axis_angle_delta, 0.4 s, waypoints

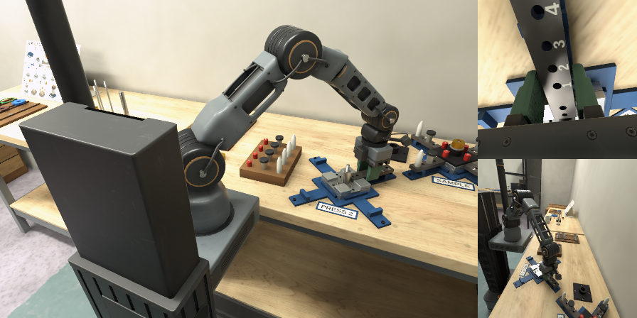R 430 -350 899, -1 -1 -100, -70 -71 1, 33. Base. Camera -430 -374 1465, 74 40 -54, 45 -89 -5

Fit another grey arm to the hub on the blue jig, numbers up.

position: 0.0 0.0 0.8; rotation: 0.87 0.50 -0.02 0.5; gripper: 4.5
base: 0.0 0.0 0.0
